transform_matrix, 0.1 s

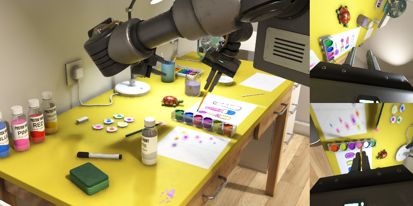R 457 -10 147, 30 19 -94, 79 51 35, 5. L 625 54 178, 5 -88 -46, 27 -44 86, 33. Camera -398 806 591, 75 -53 -40, -57 -82 1
right matrix: -0.544 0.785 0.296 0.457 0.839 0.509 0.192 -0.010 0.000 0.353 -0.936 0.147; gripper: 0.005
left matrix: 0.963 0.265 0.050 0.625 0.166 -0.437 -0.884 0.054 -0.213 0.860 -0.465 0.178; gripper: 0.033

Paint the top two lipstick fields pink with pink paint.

right matrix: -0.543 0.787 0.295 0.457 0.840 0.509 0.189 -0.028 -0.001 0.350 -0.937 0.147; gripper: 0.000
left matrix: 0.963 0.265 0.050 0.625 0.166 -0.437 -0.884 0.054 -0.212 0.859 -0.465 0.178
